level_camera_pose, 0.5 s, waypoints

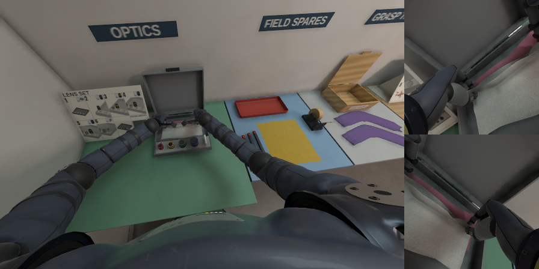R -30 674 537, -4 99 17, -23 -17 96, 0, tips 15 35 125, 17 51 125, 6 45 63, -10 43 56, -22 42 51. L -230 675 508, -1 98 17, 6 17 -98, 0, tips 15 -38 124, 16 -53 125, 7 -45 63, -10 -42 56, -22 -42 51. Base. Head -9 57. Camera 1508, 0 84 55, 100 0 0
R493668384496599517477483596000t500500500i500500500m500500500r500500500l500500500 L442669377499598517506517402000t500500500i500500500m500500500r500500500l500500500 B500500500 E500500

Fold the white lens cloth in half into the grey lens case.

R492669385496598517477483596000t500510497i502491496m500500501l501499500 L442669378499598518506518402000t501493498i501506497m500500501l501501500
